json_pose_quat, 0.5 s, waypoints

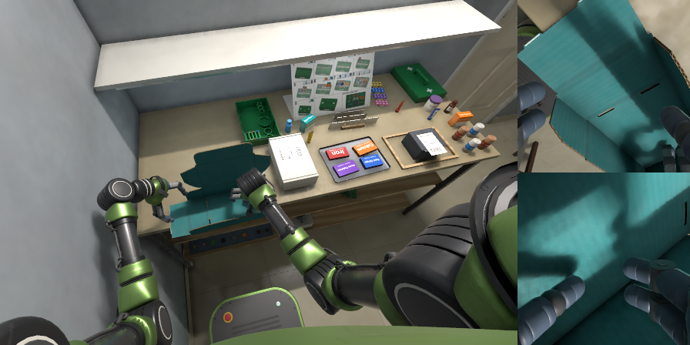R 518 -38 838, 35 43 -83, 21 83 52, 29, tips 0 -23 145, 12 23 147, -12 23 147. L 511 191 907, -7 -28 -96, 78 -61 12, 86, tips 0 52 146, 12 -51 146, -12 -52 147. Base. Head -13 58. Camera 99 -15 1707, 51 -12 -85, -23 -97 0
{"right": {"position": [0.518, -0.038, 0.838], "rotation": [0.146, 0.150, 0.945, 0.253], "gripper": 0.029, "thumb": [0.000, -0.023, 0.145], "index": [0.012, 0.023, 0.147], "middle": [-0.012, 0.023, 0.147]}, "left": {"position": [0.511, 0.191, 0.907], "rotation": [0.110, 0.892, 0.428, -0.093], "gripper": 0.086, "thumb": [0.000, 0.052, 0.146], "index": [0.012, -0.051, 0.146], "middle": [-0.012, -0.052, 0.147]}, "base": [0.000, 0.000, 0.000], "head": [-0.230, 1.018]}

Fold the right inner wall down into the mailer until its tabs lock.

{"right": {"position": [0.520, -0.037, 0.822], "rotation": [0.146, 0.149, 0.945, 0.252], "thumb": [0.000, -0.024, 0.146]}, "left": {"position": [0.558, 0.216, 0.876], "rotation": [0.100, 0.888, 0.436, -0.109], "gripper": 0.072, "thumb": [0.000, 0.046, 0.146], "index": [0.012, -0.045, 0.147], "middle": [-0.012, -0.046, 0.147]}}
